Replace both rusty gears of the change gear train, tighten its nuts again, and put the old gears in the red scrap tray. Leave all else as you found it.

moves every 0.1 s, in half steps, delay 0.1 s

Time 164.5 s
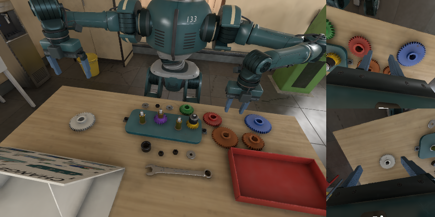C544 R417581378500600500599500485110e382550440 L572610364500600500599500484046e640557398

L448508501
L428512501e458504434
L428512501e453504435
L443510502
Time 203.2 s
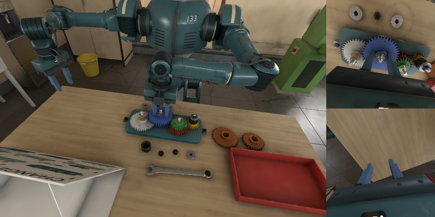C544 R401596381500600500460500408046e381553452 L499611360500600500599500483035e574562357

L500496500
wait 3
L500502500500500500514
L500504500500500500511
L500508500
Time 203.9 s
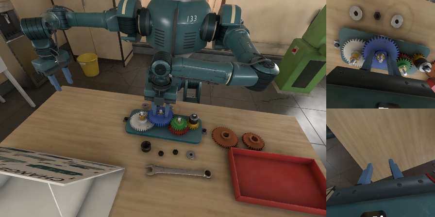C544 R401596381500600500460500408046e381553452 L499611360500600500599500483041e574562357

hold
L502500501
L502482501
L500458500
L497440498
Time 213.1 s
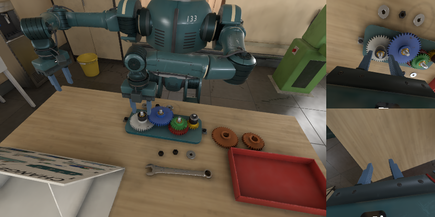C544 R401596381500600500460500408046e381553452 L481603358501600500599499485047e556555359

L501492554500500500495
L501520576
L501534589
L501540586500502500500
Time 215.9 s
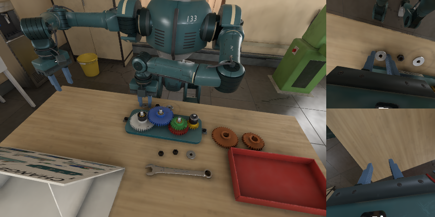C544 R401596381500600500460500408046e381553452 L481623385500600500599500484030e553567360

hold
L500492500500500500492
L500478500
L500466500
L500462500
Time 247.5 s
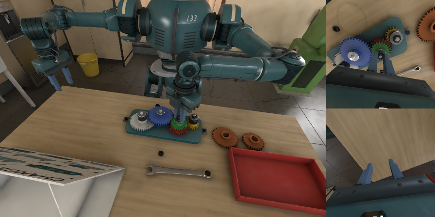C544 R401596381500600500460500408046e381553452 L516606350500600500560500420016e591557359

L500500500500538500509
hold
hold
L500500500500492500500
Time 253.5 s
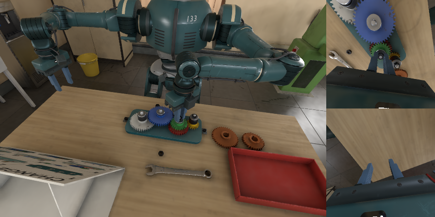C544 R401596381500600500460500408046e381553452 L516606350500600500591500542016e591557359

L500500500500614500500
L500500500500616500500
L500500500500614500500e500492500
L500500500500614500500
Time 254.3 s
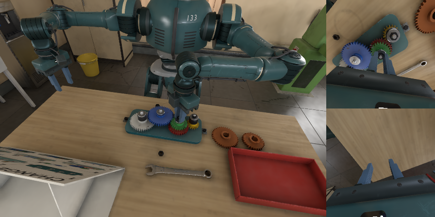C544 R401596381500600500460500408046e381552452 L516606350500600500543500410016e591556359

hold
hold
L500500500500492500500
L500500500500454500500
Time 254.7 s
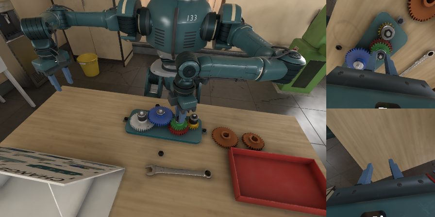C544 R401596381500600500460500408046e381552453 L516606350500600500532500405024e591556359

L500500500500412500500
L500500500500390500500
L500500500500384500500
L500500500500384500500
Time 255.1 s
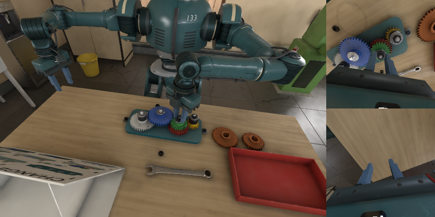C544 R401596381500600500460500408046e381552453 L516606350500600500582500443024e591557359

L500500500500386500500e500498500
L500500500500386500500
L500500500500386500500
L500500500501386498500
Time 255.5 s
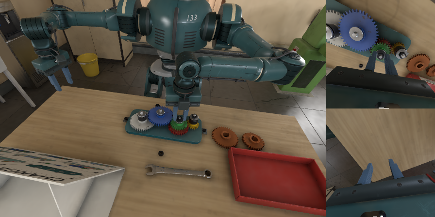C544 R401596381500600500460500408046e381552453 L516606350500600500599500512024e591557359

L500500500501386498500
L500500500498386499500
L500500500498384499500
L500500500500384500500e500498500
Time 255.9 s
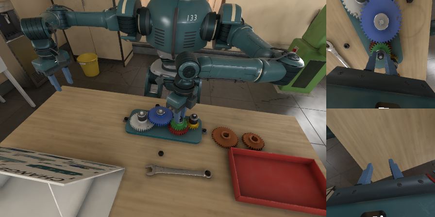C544 R401596381500600500460500408046e381552453 L516606350500600500558500581024e591558359

L500500500500386500500
L500500500498386499500
L500500500498386499500
L500500500500386500500
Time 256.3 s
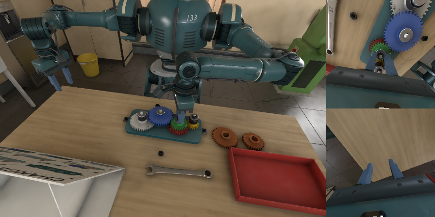C544 R401596381500600500460500408046e381552453 L516606350500600500478500597024e591558359

L500500500500384500500
L500500500500384500500
L500500500498388499500
L500500500498386499500e498494499
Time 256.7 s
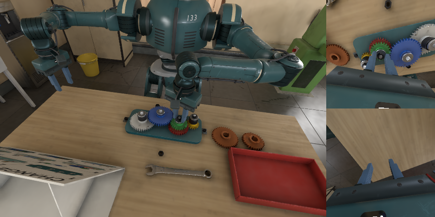C544 R401596381500600500460500408046e381552453 L516606350500600500413500549024e591559359

L500500500500384500500
L500500500500386500500
L500500500500390500500
L500500500500406500500
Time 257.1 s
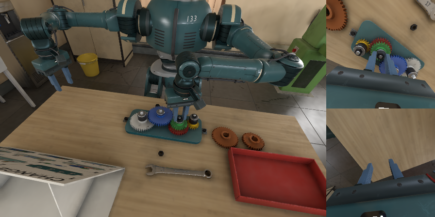C544 R401596381500600500460500408046e381553452 L516606350500600500405500469024e591558359

L500500500501430498500
L500500500501462498500
hold
hold
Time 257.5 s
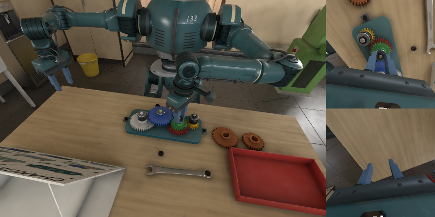C544 R401596381500600500460500408046e381553452 L516606350500600500433500425024e591559359

L500500500500500500487
hold
hold
hold
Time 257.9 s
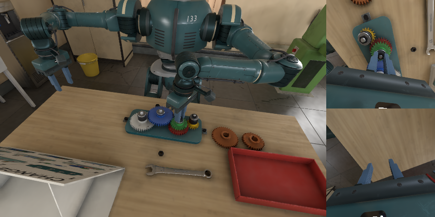C544 R401596381500600500460500408046e381553452 L516606350500600500434500425017e591559359

hold
L500500500500502500494
hold
hold
L500500500500546500500
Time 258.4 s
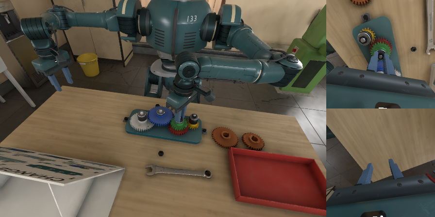C544 R401596381500600500460500408046e381553452 L516606350500600500434500425016e591559359

L500502500500592500500
L500502500502612501500
L500502500502614501500
L500502500502614501500
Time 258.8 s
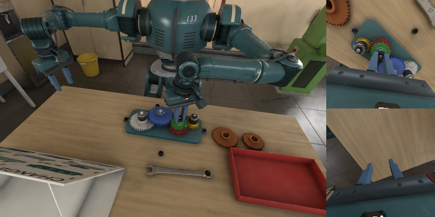C544 R401596381500600500460500408046e381553452 L516606350500600500401500489016e591559359

L500502500500616500500
L500502500502614501500
L500502500502614501500
L500502500502614501500
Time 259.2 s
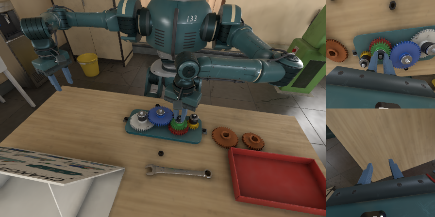C544 R401596381500600500460500408046e381553452 L516606350500600500419500559016e591558359

L500500500502612501500
L500500500502614501500
L500500500502614501500
L500500500502614501500
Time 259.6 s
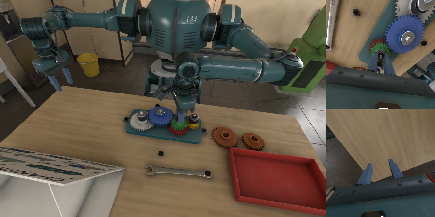C544 R401596381500600500460500408046e381553452 L516606350501600500488500599016e591558359

L500500500502616501500
L500500500502614501500e504494501
L500500500502614501500
L500500500502616501500
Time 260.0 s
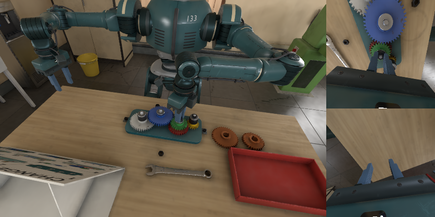C544 R401596381500600500460500408046e381553452 L516606350500600500573500568016e591557359

L500500500502616501500
L500500500502614501500
L500500500500612500500
L500500500500616500500
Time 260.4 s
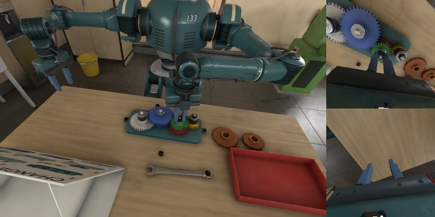C544 R401596381500600500460500408046e381553452 L516606350500600500600500502016e591557359

L500500500500616500500
L500500500502612501500
L500500500502610501500
L500500500500594500500
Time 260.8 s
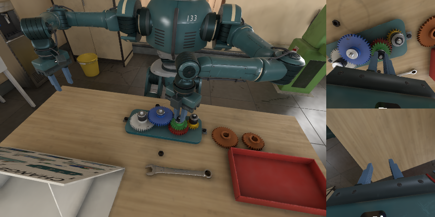C544 R401596381500600500460500408046e381553452 L516606350500600500569500427016e591557359

L500500500500572500515
L500500500500538500509
hold
hold
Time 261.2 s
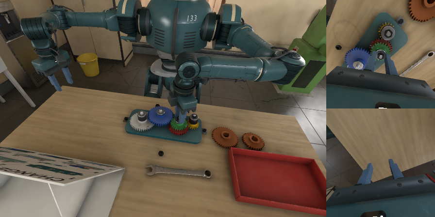C544 R401596381500600500460500408046e381553452 L516606350500600500532500405025e591557359

L500500500500492500500
L500500500500454500500
L500500500500412500500
L500502500500388500500e500498500
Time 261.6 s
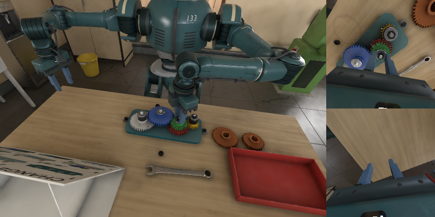C544 R401596381500600500460500408046e381553452 L516606350500600500552500415025e591557359

L500502500500386500500
L500500500500386500500
L500500500500386500500
L500500500500384500500
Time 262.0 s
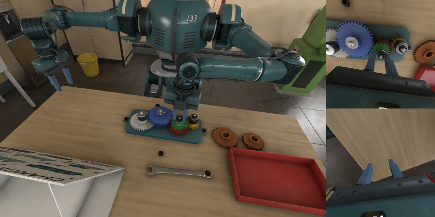C544 R401596381500600500460500408046e381553452 L516607350500600500598500480025e591557359

L500500500500384500500
L500500500498388499500
L500500500500388497500
L500500500500386500500e500498500
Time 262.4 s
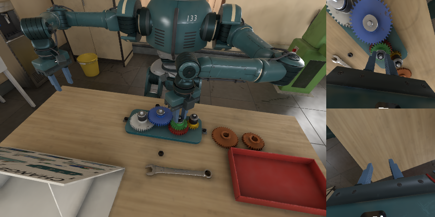C544 R401596381500600500460500408046e381553452 L516607350500600500580500560025e591558359

L500500500500386500500
L500500500500386500500
L500500500500384500500
L500500500498386499500
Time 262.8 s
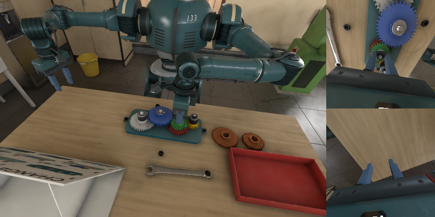C544 R401596381500600500460500408046e381552452 L516607350500600500509500600025e591558359

L500500500498386499500
L499500502500386500500
L500500500500386500500e500500500
L502500501500386500500
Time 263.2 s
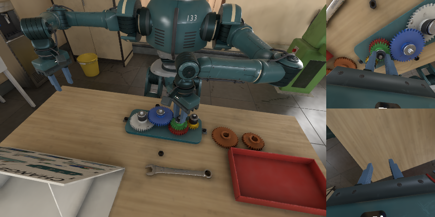C544 R401596381500600500460500408046e381553452 L516607350500600500425500566025e591559359

L500500500500386500500
L500500500500384500500
L500500500500386497500
L500500500500386497500
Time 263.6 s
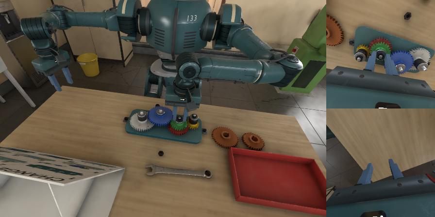C544 R401596381500600500460500408046e381553452 L516607350500600500401500489025e591559360

L500500500500390500500
L500500500500406500500e504498501
L500500500500430500500
L500500500500462500500
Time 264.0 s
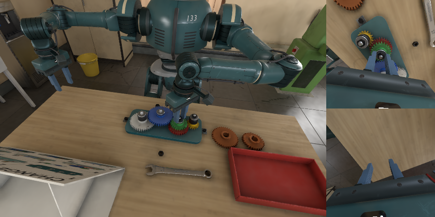C544 R401596381500600500460500408046e381553452 L516607350500600500426500433025e591560360

L500500500500486500500
hold
L500500500500502500486
hold
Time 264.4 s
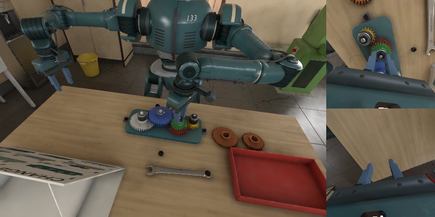C544 R401596381500600500460500408046e381553452 L516607350500600500434500425025e591559360

L500500500
hold
hold
hold
L500500500500546500494
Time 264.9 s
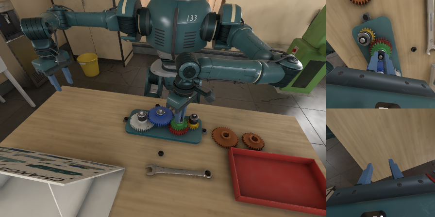C544 R401596381500600500460500408046e381553452 L516607350500600500434500425016e591559360

L500500500500592500500
L500500500500612500500
L500500500500614500500
L500500500500614500500
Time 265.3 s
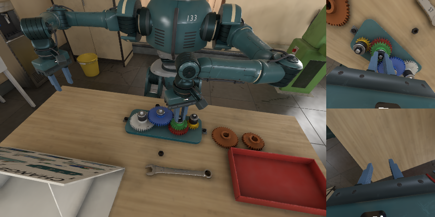C544 R401596381500600500460500408046e381553452 L516607350500600500402500479016e591559360

L500500500500612500500
L500500500500612500500
L500500500502616501500
L500500500502614501500
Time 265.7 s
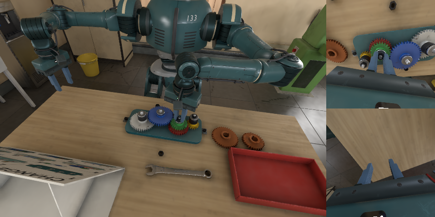C544 R401596381500600500460500408046e381553452 L516607350500600500425500566016e591558359

L500500500502614501500
L500500500500616500500
L500500500500614500500
L500500500502614501500
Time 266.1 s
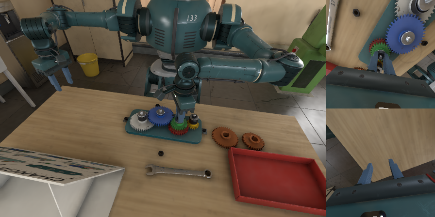C544 R401596381500600500460500408046e381553452 L516607350500600500499500600016e591558359

L500500500502614501500
L500500500502614501500
L500500500502614501500
L500500500502614501500
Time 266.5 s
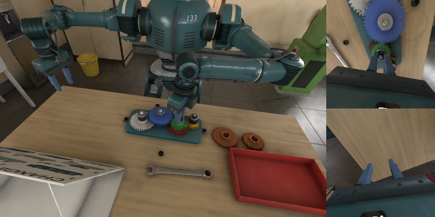C544 R401596381500600500460500408046e381553452 L516607350500600500566500575016e591558359

L500500500500614500500
L500500500500614500500
L500500500500614500500
L500500500502614501500
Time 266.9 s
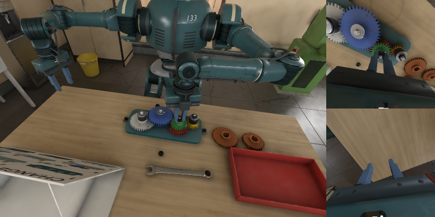C544 R401596381500600500460500408046e381553452 L516607350500600500600500502016e591557359

L500500500502614501500
L500500500500616500500
L500500500500610500500
L500500500500594500500
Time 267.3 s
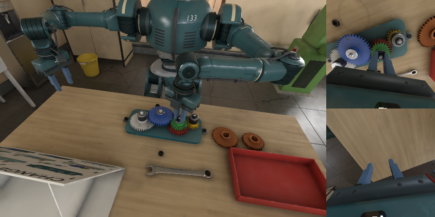C544 R401596381500600500460500408046e381553452 L516607350500600500561500421016e591557359

L500500500500570500515
L500500500500540500508
hold
hold
